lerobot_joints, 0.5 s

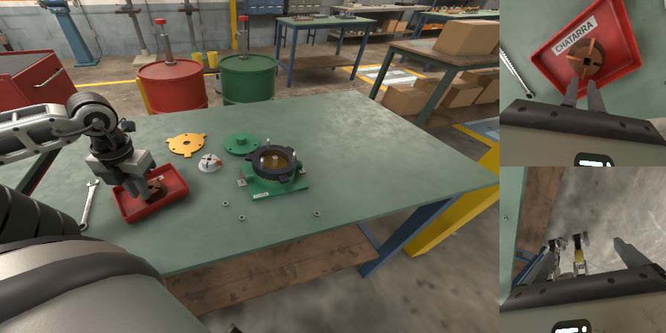R joints 118 58 -95 122 -67 98 -115, 341 -215 1067, 0 0 -100, 0 -100 0, 110. L joints 103 118 -108 133 -99 89 43, 216 435 900, 1 0 -100, 45 -89 0, 18. Torso joints 393. Base. Head 34 43. Camera 108 46 1272, 61 41 -68, 56 -83 0
{"right_j1.pos": 117.9, "right_j2.pos": 58.1, "right_j3.pos": -94.7, "right_j4.pos": 122.0, "right_j5.pos": -67.3, "right_j6.pos": 98.2, "right_j7.pos": -115.0, "right_grip.pos": 100, "left_j1.pos": 102.9, "left_j2.pos": 118.0, "left_j3.pos": -107.7, "left_j4.pos": 132.9, "left_j5.pos": -99.1, "left_j6.pos": 89.0, "left_j7.pos": 42.9, "left_grip.pos": 16, "t1.pos": 393.2, "forward.pos": 0.0, "left.pos": 0.0, "turn_left.pos": 0.0, "pan.pos": 34.1, "tilt.pos": 43.0}

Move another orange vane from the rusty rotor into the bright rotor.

{"right_j1.pos": 117.9, "right_j2.pos": 58.1, "right_j3.pos": -94.7, "right_j4.pos": 122.0, "right_j5.pos": -67.3, "right_j6.pos": 98.2, "right_j7.pos": -115.0, "right_grip.pos": 100, "left_j1.pos": 101.8, "left_j2.pos": 117.6, "left_j3.pos": -109.4, "left_j4.pos": 132.3, "left_j5.pos": -100.1, "left_j6.pos": 87.1, "left_j7.pos": 42.0, "left_grip.pos": 16, "t1.pos": 393.2, "forward.pos": 0.0, "left.pos": 0.1, "turn_left.pos": 0.0, "pan.pos": 34.0, "tilt.pos": 43.0}
